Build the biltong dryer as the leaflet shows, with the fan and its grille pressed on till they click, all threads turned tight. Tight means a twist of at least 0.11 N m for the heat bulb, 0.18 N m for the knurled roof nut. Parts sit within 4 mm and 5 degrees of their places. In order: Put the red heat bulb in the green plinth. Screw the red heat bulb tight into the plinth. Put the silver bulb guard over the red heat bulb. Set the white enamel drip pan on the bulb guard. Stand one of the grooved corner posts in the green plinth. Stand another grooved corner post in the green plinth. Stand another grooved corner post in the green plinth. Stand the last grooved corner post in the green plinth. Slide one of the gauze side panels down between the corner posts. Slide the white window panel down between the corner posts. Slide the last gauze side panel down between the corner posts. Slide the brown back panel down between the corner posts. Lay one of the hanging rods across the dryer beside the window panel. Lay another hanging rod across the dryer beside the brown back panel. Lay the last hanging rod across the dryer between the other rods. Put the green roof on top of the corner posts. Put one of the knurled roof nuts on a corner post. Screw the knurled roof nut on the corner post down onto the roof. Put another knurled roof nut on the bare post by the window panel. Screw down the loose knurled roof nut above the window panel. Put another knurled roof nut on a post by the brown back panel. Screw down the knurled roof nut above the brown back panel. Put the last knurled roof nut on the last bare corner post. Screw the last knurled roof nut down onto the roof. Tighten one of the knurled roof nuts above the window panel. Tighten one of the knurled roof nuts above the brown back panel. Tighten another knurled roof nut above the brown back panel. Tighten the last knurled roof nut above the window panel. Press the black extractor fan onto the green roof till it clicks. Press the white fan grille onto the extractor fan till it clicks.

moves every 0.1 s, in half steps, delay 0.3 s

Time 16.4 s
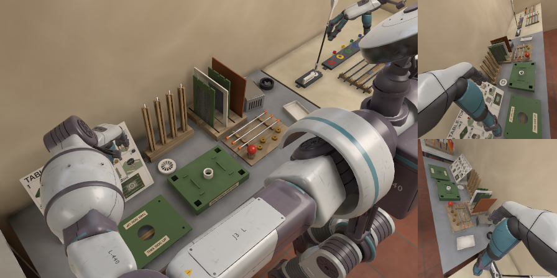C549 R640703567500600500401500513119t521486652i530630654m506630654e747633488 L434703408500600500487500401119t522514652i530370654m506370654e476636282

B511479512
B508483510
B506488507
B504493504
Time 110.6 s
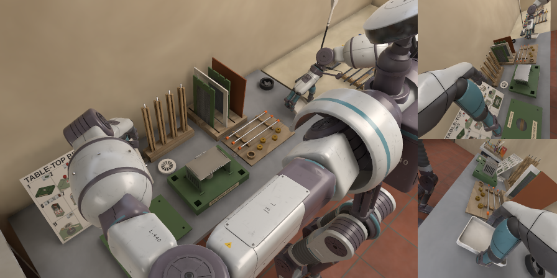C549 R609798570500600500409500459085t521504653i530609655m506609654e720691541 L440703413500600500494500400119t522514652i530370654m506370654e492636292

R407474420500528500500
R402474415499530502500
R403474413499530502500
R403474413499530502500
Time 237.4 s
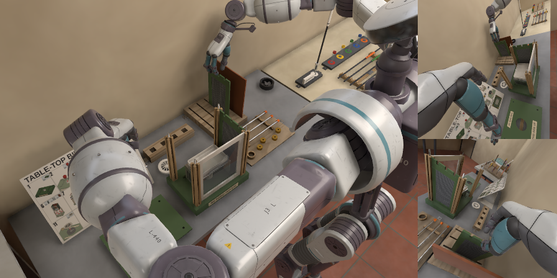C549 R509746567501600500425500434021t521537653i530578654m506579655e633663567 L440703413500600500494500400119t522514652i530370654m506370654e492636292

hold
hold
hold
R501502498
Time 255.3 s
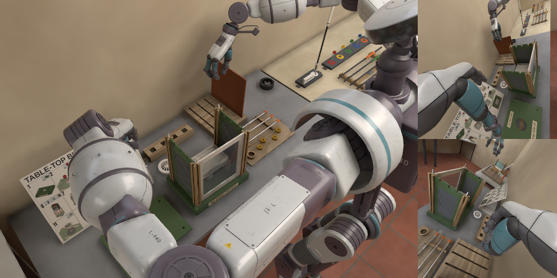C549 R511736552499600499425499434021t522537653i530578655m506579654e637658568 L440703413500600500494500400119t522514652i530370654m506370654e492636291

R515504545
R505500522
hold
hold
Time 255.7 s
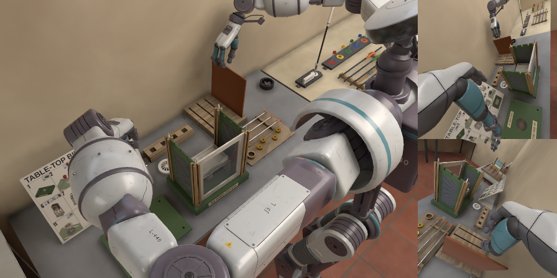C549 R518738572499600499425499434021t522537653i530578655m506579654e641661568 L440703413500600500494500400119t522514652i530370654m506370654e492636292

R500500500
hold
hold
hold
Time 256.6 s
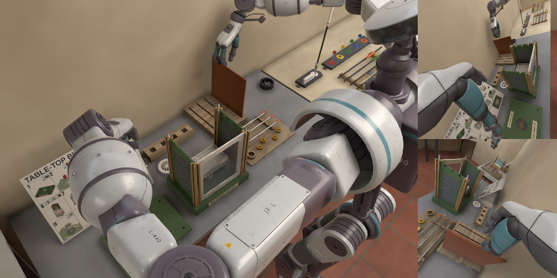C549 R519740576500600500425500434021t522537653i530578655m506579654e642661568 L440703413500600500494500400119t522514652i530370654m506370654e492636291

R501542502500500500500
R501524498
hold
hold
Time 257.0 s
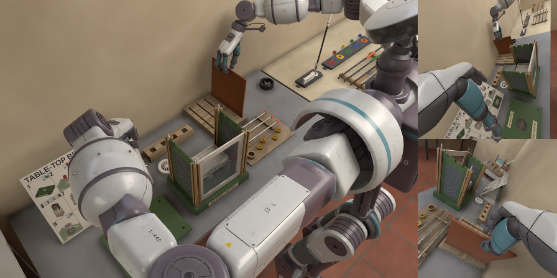C549 R521751577500600500425500434021t522537653i530578655m506579654e641667568 L440703413500600500494500400119t522514652i530370654m506370654e492636291

hold
hold
hold
Rt500502500i500499500m500499500
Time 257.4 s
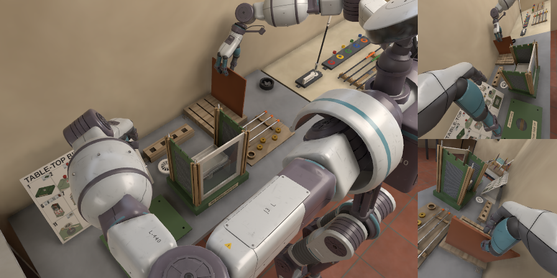C549 R521753577500600500425500434021t522537653i530578655m506579654e641668568 L440703413500600500494500400119t522514652i530370654m506370654e492636291

Rt500505500i500495500m500496500
hold
Rt500504500i500495500m500496500
Rt500504500i500495500m500495500
Ri500495500
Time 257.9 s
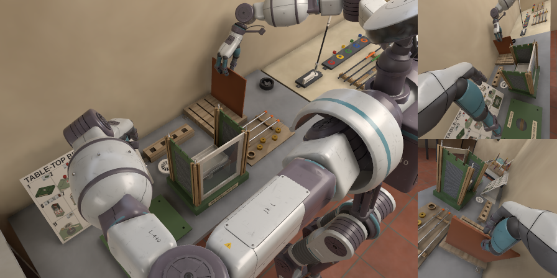C549 R521753577500600500425500434016t522540653i530576655m506577654e641668568 L440703413500600500494500400119t522514652i530370654m506370654e492636291

Rt499504500i500495500m500495500
Rt499504500i500500499m500495500
Rt500499500i500501500m500495500
Rt500501500i500498500m501500500
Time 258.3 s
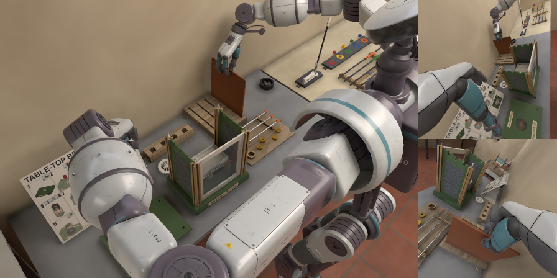C549 R521753577500600500425500434006t522544653i530570655m506571654e641668568 L440703413500600500494500400119t522514652i530370654m506370654e492636291

Rt501510497i500492498m500498498
Rt502520493i499487495m500496497
Rt502524491i499485494m500493497
Rm501493497
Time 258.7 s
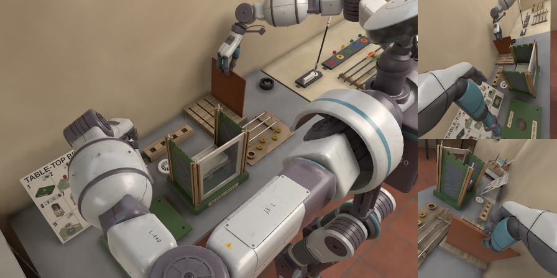C549 R521753577500600500425500434004t521544654i530569655m506569655e641668568 L440703413500600500494500400119t522514652i530370654m506370654e492636291

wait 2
R500498500
R500496500
R500490500
R500480500
R500468500
R502458499
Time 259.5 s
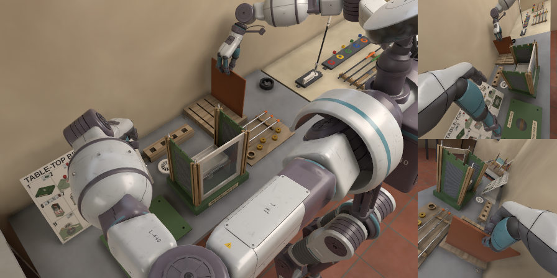C549 R521753577500600500425500434001t521547653i530567654m506568654e641668568 L440703413500600500494500400119t522514652i530370654m506370654e492636291

R502450499500502500500
R505444497500506500500e517464505
R506438493500512500500e524458504
R508428486500518500500e534452503
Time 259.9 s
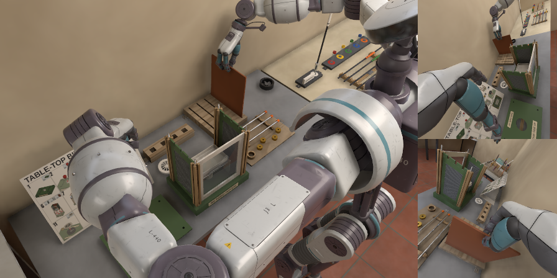C549 R521748577500600500425500434001t521547653i530567654m506568654e642666568 L440703413500600500494500400119t522514652i530370654m506370654e492636291

R507420479500526500500e541448500
R496414468500532500500e535442499
R482416458500536500500e523436498
R461422444500536500500e501432496
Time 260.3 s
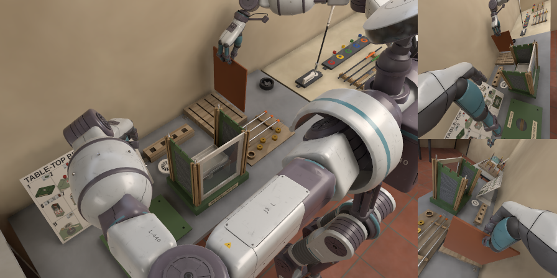C549 R522735576500600500420500440000t521547653i530567654m506568654e647658569 L440703413500600500494500400119t522514652i530370654m506370654e492636291

R444430438501536502500e481428495
R431436432501536502500e461424490
R427440429502536501500e448420486
R428440426502538501500e440410478
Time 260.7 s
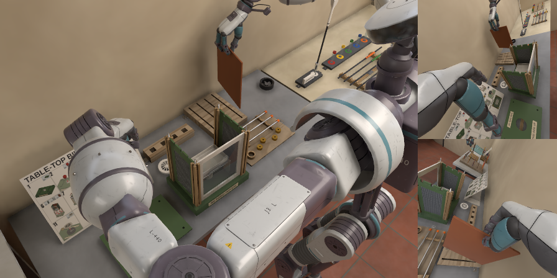C549 R519719567500600500408500461000t521547653i530567654m506568654e652646568 L441703413500600500494500400119t522514652i530370654m506370654e492636291

R431444424501538502500e433410472
R434440421501538502500e432408466
R439440418501538502500e428412460
R446444414502538501500e429414455
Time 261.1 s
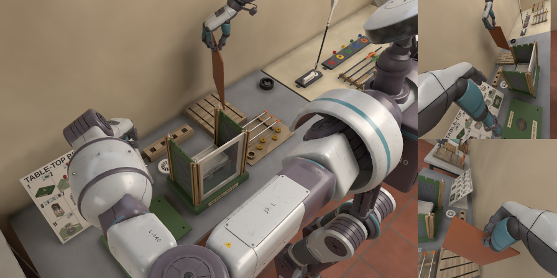C549 R505707553500600501401500485000t521547653i530567654m506568654e641629565 L440703413500600500494500400119t522514652i530370654m506370654e492636292

R451438411502538501500e431416449
R458438406502538501500e432420445
R467442405502538501500e435426442
R474442402502538501500e438428438
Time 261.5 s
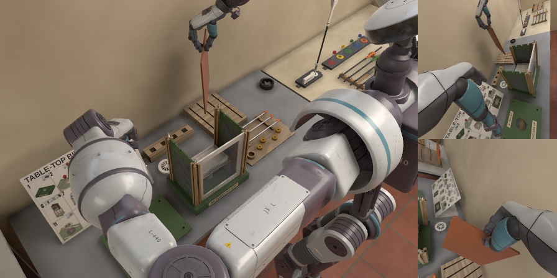C549 R492695537499600502401499512000t521547653i530567654m506568654e627612558 L440703413500600500494500400119t522514652i530370654m506370654e492636292

R478436401501538502500e440428431
R486442397502538501500e439432426
R487440398502536501500e441432418
R491442400502534501500e444436415
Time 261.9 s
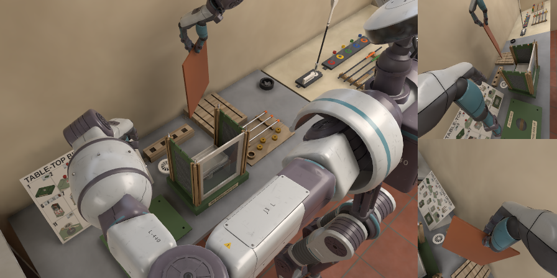C549 R485683517499600503407498537000t521547653i530567654m506568654e614596546 L440703413500600500494500400119t522514652i530370654m506370654e492636291

R492448405502534501500e449442417
R495456418502530499500e454454424
R495468433501526498500t503522492m500492496e456468433
R498488454501520498500e466480450
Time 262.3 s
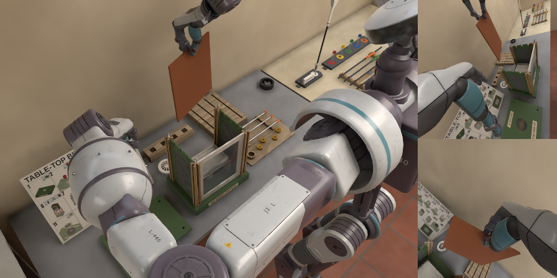C549 R483672497499600504420497559000t521547653i530567654m506568654e603582530 L440703413500600500494500400119t522514652i530370654m506370654e492636292

R497506470500514500500
R499518487500510500500
R499522496
R501518498
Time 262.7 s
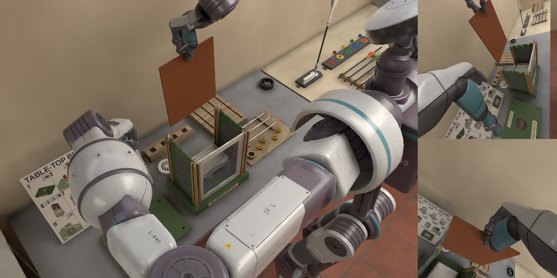C549 R482666482501600505432497574000t521547653i530567655m506568654e595575517 L440703413500600500494500400119t522514652i530370654m506370654e492636291

R500512500
hold
hold
hold
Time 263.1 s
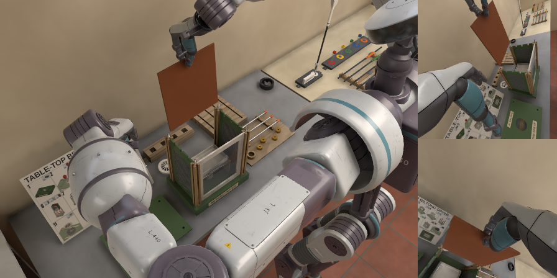C549 R482670480501600504436497577000t521547653i530567655m506568654e591576515 L440703413500600500494500400119t522514652i530370654m506370654e492636291

hold
hold
R502500501502502501500
R502502501
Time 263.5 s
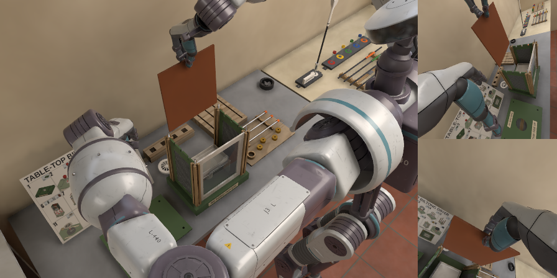C549 R482670480501600505436497577000t521547653i530567655m506568654e591576515 L440703413500600500494500400119t522514652i530370654m506370654e492636291

R502506499502502501500
R502510501
R502514501502502501500
R502516501
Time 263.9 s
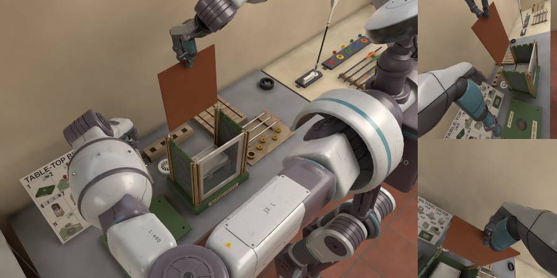C549 R482671481500600505436496577000t521547653i530567655m506568654e591576515 L440703413500600500494500400119t522514652i530370654m506370654e492636291

R502516501
R502514501e497500497
R500512500
R501508498
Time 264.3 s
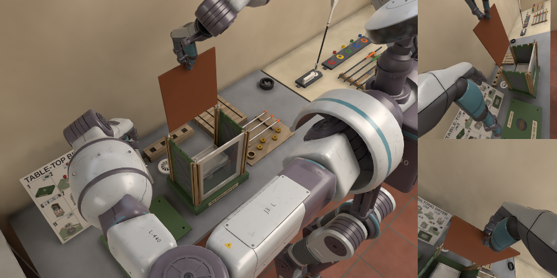C549 R482673481500600506437495578000t521547653i530567655m506568654e590577514 L440703413500600500494500400119t522514652i530370654m506370654e492636291

hold
hold
hold
hold
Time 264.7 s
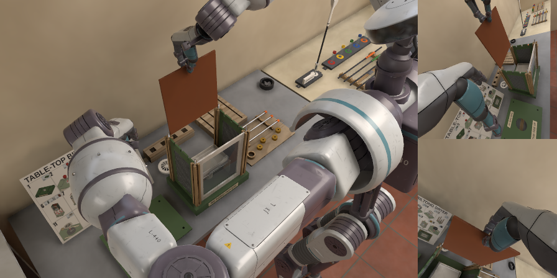C549 R482676481500600506437495578000t521547653i530567655m506568654e589577514 L440703413500600500494500400119t522514652i530370654m506370654e492636291

hold
hold
R499498502
hold
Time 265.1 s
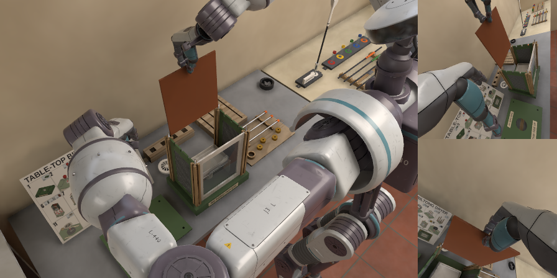C549 R482676481500600506437495578000t521547653i530567655m506568654e589577514 L440703413500600500494500400119t522514652i530370654m506370654e492636291

R499498502500498500500
R499500502
R499504502
R502506501
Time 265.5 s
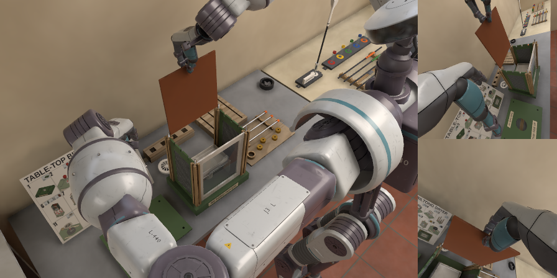C549 R482676481500600506437495578000t521547653i530567655m506568654e589577514 L440703413500600500494500400119t522514652i530370654m506370654e492636291

R500508500
R500508500
R499506498
R497504497
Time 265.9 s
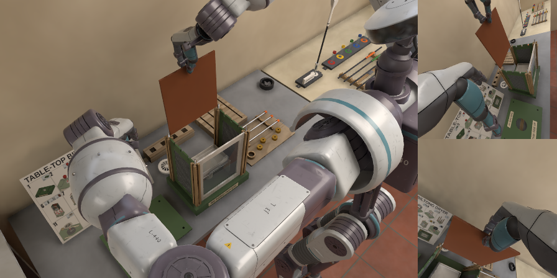C549 R482677481500600506437495577000t521547653i530567655m506568654e589578515 L440703413500600500494500400119t522514652i530370654m506370654e492636291

R495500495
R497502497
R499502498
R500506500
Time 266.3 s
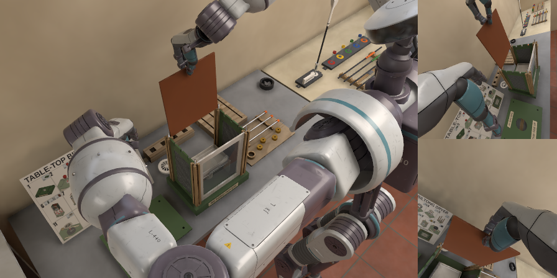C549 R482678481500600506437495577000t521547653i530567655m506568654e588578515 L440703413500600500494500400119t522514652i530370654m506370654e492636291

R500508500
R500510500
R502510501
R502508501
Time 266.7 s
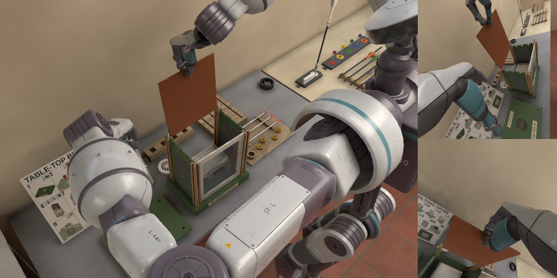C549 R481679480500600506437495577000t521547653i530567655m506568654e587579514 L440703413500600500494500400119t522514652i530370654m506370654e492636291

R503508503
R503506503
R502504501
hold
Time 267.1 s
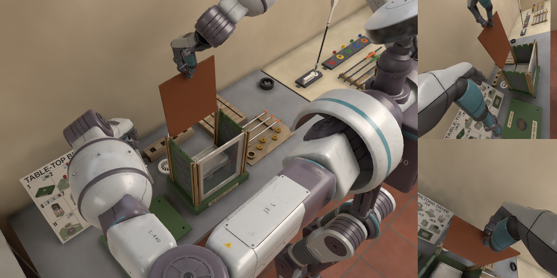C549 R481681481500600506437495577000t521547653i530567655m506568654e586580515 L440703413500600500494500400119t522514652i530370654m506370654e492636291

hold
hold
R505512503499500502500e502498501
R509526506497500503500
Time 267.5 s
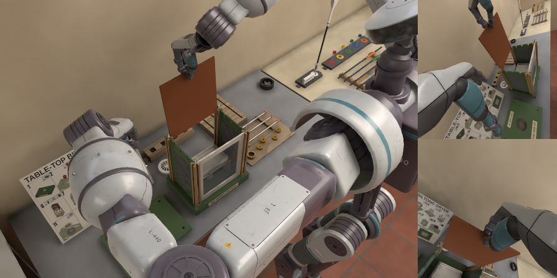C549 R482683481500600506437495577000t521547653i530567655m506568654e586580515 L440703413500600500494500400119t522514652i530370654m506370654e492636291

R512542509497500505500
R510548509497500505500
R509566504e483552535
R504576499e471568538
R502586499e466574535
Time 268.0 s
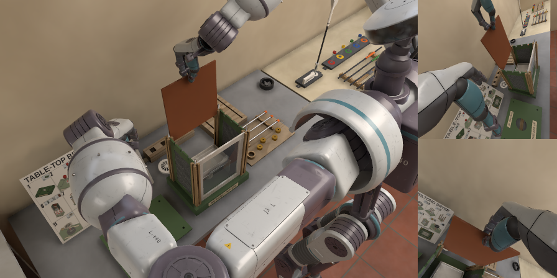C549 R483687482498600505437495577000t521547653i530567655m506568654e586581517 L440703413500600500494500400119t522514652i530370654m506370654e492636292

R501590498e466584537
R502592499e466590535
R502594499e469604539
R504598499e471604534
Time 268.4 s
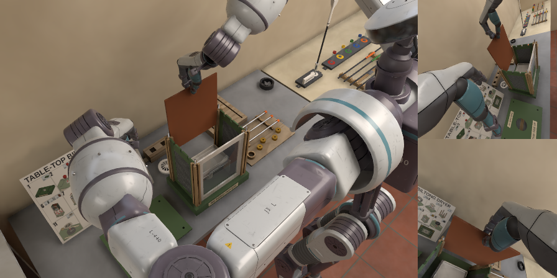C549 R484702482497600504437495577000t521547653i530567655m506568654e581593524 L440703413500600500494500400119t522514652i530370654m506370654e492636291

R502600499e476618537
R501592498e479600524
R502590499e484600521
R501570498e493588519
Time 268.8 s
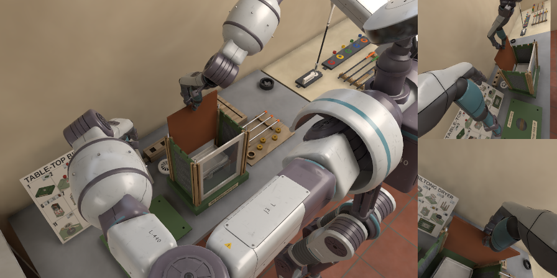C549 R485722482497600504437496577000t521547653i530567655m506568654e575614531 L440703413500600500494500400119t522514652i530370654m506370654e492636292

R502550499e496568514
R502530501e497534505
R502520501e496514499
hold
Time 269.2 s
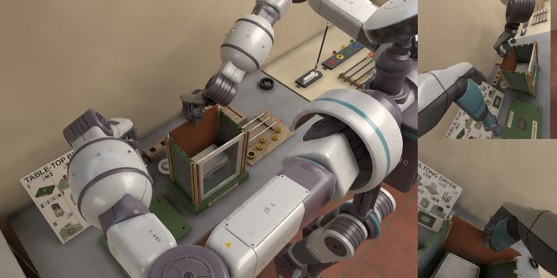C549 R484739482497600504437495577000t521547653i530567655m506568654e572634536 L440703413500600500494500400119t522514652i530370654m506370654e492636291

hold
R501502498
hold
hold
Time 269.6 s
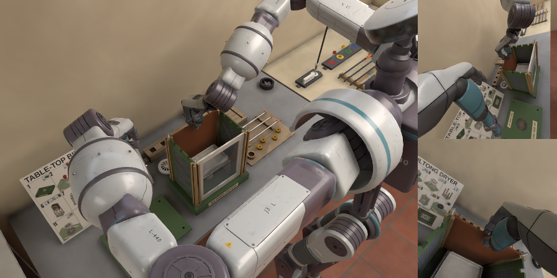C549 R485744482497600504437495577000t521547653i530567655m506568654e571638537 L440703413500600500494500400119t522514652i530370654m506370654e492636291

R500500500
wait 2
Rt504521492
Rt502513496i500491497m500495498
Rt500502500i500498500m500499500
Rt500499500i500501500m500501500
hold
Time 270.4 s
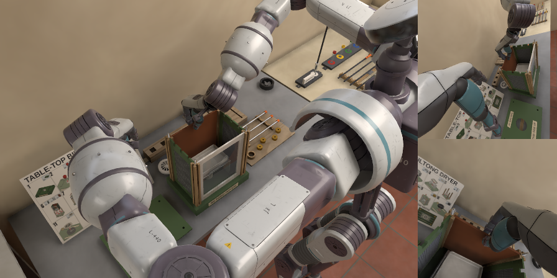C549 R485744482497600504437495577003t521546653i530568655m506569655e571639537 L440703413500600500494500400119t522514652i530370654m506370654e492636292

Rt500500499i500501499m500501499
Rt500499500m500501500
Rt500496500i500504500m500504500
Rt500493500i500508500m500507500
Rt500495500m500506500
Ri500504500m500503500
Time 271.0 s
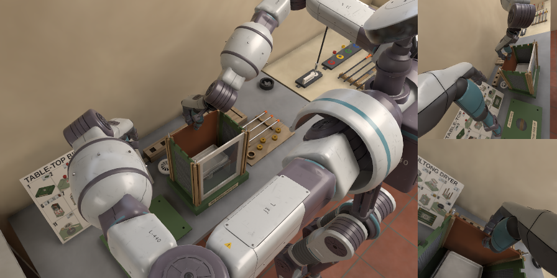C549 R485744482497600504437495577006t521544653i530570654m506571654e571639537 L440703413500600500494500400119t522514652i530370654m506370654e492636292

R500496500
R500486500
R498468499i500499500
R498444499e512464501
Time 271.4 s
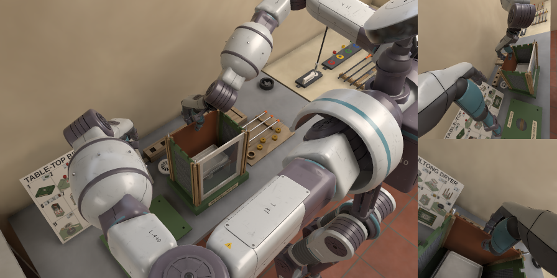C549 R485744482497600504437495577018t521539653i530577655m506577654e571639537 L440703413500600500494500400119t522514652i530370654m506370654e492636291

R500428500e516452502
R500422500e518448501
R501430498e516456502
R500444500e512466501
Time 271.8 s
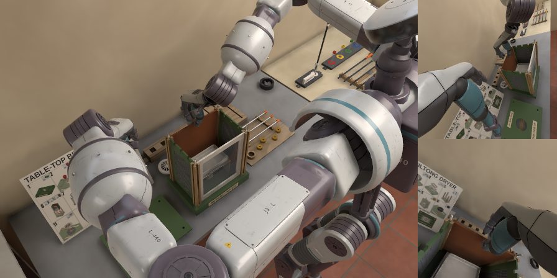C549 R484736482497600504437495577018t521539653i530577655m506577654e572635537 L440703413500600500494500400119t522514652i530370654m506370654e492636291

R500466500e508480500
R499486502
hold
R500502500
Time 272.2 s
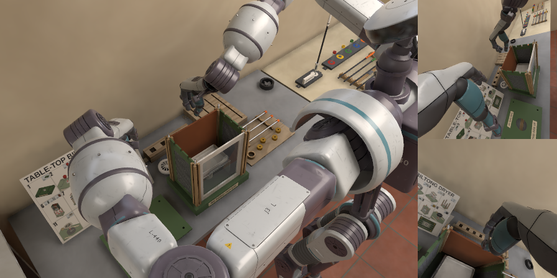C549 R485723482497600504437495577018t521539653i530576655m506577654e576626537 L440703413500600500494500400119t522514652i530370654m506370654e492636292

hold
hold
hold
B499501500
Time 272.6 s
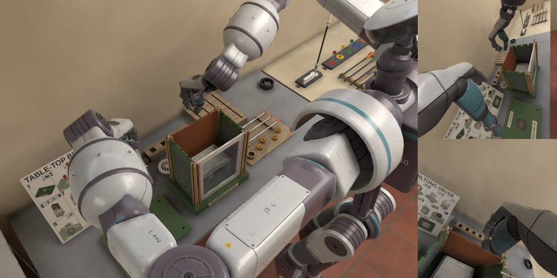C549 R485722482497600504437495577018t521539653i530576655m506577654e576625537 L440703413500600500494500400119t522514652i530370654m506370654e492636292

B496504500
B490509500
B483516499
B477522499
B472527499
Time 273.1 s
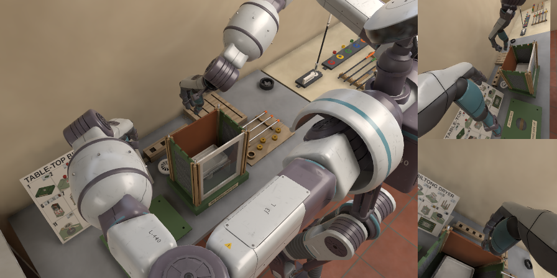C549 R485722481497600503437495577018t521539653i530576655m506577654e576625536 L440703412500600500494500400119t522514652i530370654m506370654e492636291

B467531500
B464534499
B462536499
B460538499
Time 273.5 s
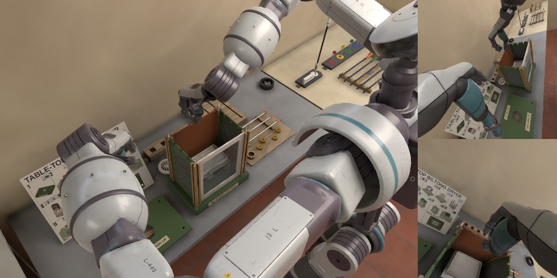C549 R484722468497600504437495578018t521539653i530576655m506577654e576625525 L440703399500600500493500400119t522514652i530370654m506370654e491636279

B459539499
B459538499
B461536499
B464534499
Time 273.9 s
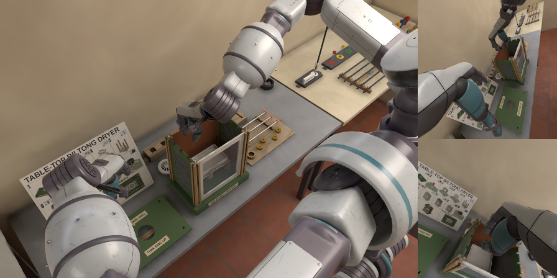C549 R483722446497600504437495578018t521539653i530576655m506577654e576625504 L439703378500600500493500400119t522514652i530370654m506370654e490636259

B467532499
B471528500
B476522500
B482517500
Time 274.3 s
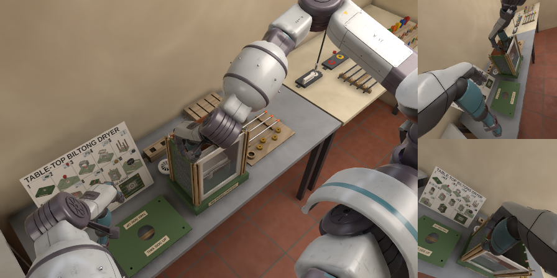C549 R483721425497600504437495578018t521539653i530576655m506577654e575625482 L438703356500600501493501400119t522514652i530370654m506370654e489636237

B488511499
B494506500
hold
hold
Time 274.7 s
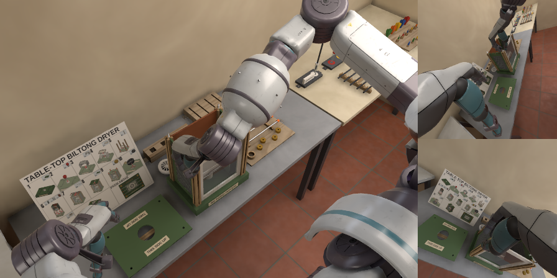C549 R482721412497600504437495578018t521539653i530576655m506577654e575625468 L437703343500600501493501400119t522514652i530370654m506370654e488636223

hold
hold
hold
hold
